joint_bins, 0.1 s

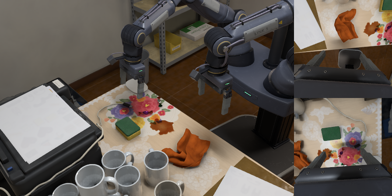R joints -10 55 7 51 -28 72 15, 658 -109 154, 15 1 -99, 10 -100 0, 110. L joints -16 26 -6 83 -18 75 16, 497 187 220, 0 0 -100, 0 -100 0, 110. Torso joints 427. Camera 1045 777 893, -35 -69 -64, -86 50 -6

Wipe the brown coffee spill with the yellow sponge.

124 145 128 104 128 135 126 255 130 128 128 128 128 128 126 255 128
